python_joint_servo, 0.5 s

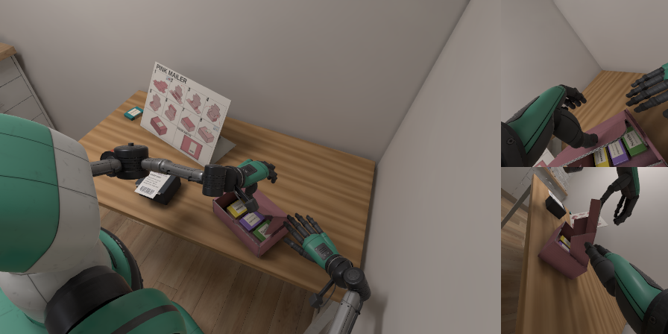R joints 32 50 -31 81 112 -63 -88, 521 -223 108, 29 34 -90, 10 92 38, 30, tips 55 104 74, 27 144 97, 5 154 102, -18 145 97, -40 123 85. L joints 59 15 -63 110 9 -97 65, 500 -42 251, 31 -1 -95, -95 0 -31, 68, tips 14 -6 125, 21 -89 125, 4 -89 125, -12 -90 122, -27 -87 110. Torso joints 357. Base. Camera 73 -373 937, 50 45 -74, 71 -70 6
right.servo_j([0.561, 0.866, -0.542, 1.416, 1.957, -1.098, -1.534])
right.gripper.move(0.030)
right.move_thumb(0.055, 0.104, 0.074)
right.move_index(0.027, 0.144, 0.097)
right.move_middle(0.005, 0.154, 0.102)
right.move_ring(-0.018, 0.145, 0.097)
right.move_little(-0.040, 0.123, 0.085)
left.servo_j([1.032, 0.258, -1.097, 1.921, 0.155, -1.700, 1.130])
left.gripper.move(0.068)
left.move_thumb(0.014, -0.006, 0.125)
left.move_index(0.021, -0.089, 0.125)
left.move_middle(0.004, -0.089, 0.125)
left.move_ring(-0.012, -0.090, 0.122)
left.move_little(-0.027, -0.087, 0.110)
torso.move(0.357)
base.move(0.000, 0.000, 0.000)

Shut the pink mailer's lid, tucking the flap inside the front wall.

right.servo_j([0.118, 1.156, -0.472, 1.856, 1.970, -0.663, -1.173])
right.move_index(0.027, 0.143, 0.097)
right.move_middle(0.004, 0.154, 0.102)
right.move_ring(-0.018, 0.145, 0.098)
left.servo_j([1.033, 0.258, -1.097, 1.922, 0.155, -1.701, 1.130])
left.gripper.move(0.071)
left.move_thumb(0.015, -0.003, 0.124)
left.move_index(0.021, -0.088, 0.125)
left.move_little(-0.028, -0.091, 0.108)
